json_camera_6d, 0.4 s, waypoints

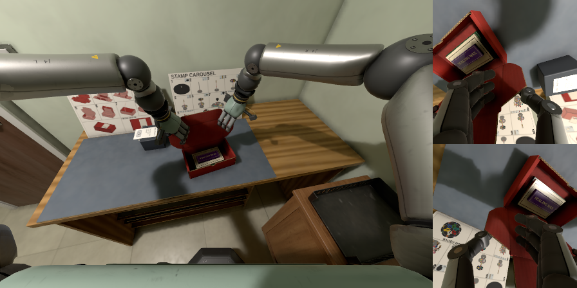R 54 -97 671, -24 52 82, -57 61 -55, 36, tips 0 -28 145, 23 26 147, 0 26 147, -23 27 147. L -168 -34 616, 8 42 90, -97 -19 17, 37, tips 0 28 145, 23 -26 146, 0 -26 146, -23 -26 146. Base. Head 0 48. Camera 611, 0 -67 -75
{"right": {"position": [0.054, -0.097, 0.671], "rotation": [0.789, 0.597, -0.144, -0.565, 0.615, -0.550], "gripper": 0.036, "thumb": [0.000, -0.028, 0.145], "index": [0.023, 0.026, 0.147], "middle": [0.000, 0.026, 0.147], "ring": [-0.023, 0.027, 0.147]}, "left": {"position": [-0.168, -0.034, 0.616], "rotation": [-0.241, 0.888, -0.392, -0.967, -0.188, 0.170], "gripper": 0.037, "thumb": [0.000, 0.028, 0.145], "index": [0.023, -0.026, 0.146], "middle": [0.000, -0.026, 0.146], "ring": [-0.023, -0.026, 0.146]}, "base": [0.000, 0.000, 0.000], "head": [0.000, 0.838]}

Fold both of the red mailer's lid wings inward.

{"right": {"position": [0.046, -0.086, 0.658], "rotation": [0.474, 0.816, -0.331, -0.844, 0.315, -0.434], "gripper": 0.036, "thumb": [0.000, -0.028, 0.145], "index": [0.023, 0.026, 0.146], "middle": [0.000, 0.026, 0.146], "ring": [-0.023, 0.026, 0.146]}, "left": {"position": [-0.151, -0.030, 0.609], "rotation": [0.192, 0.899, -0.394, -0.979, 0.202, -0.018], "gripper": 0.036, "thumb": [0.000, 0.028, 0.145], "index": [0.023, -0.026, 0.147], "middle": [0.000, -0.026, 0.146], "ring": [-0.023, -0.026, 0.146]}, "base": [0.000, 0.000, -0.001], "head": [-0.009, 0.840]}
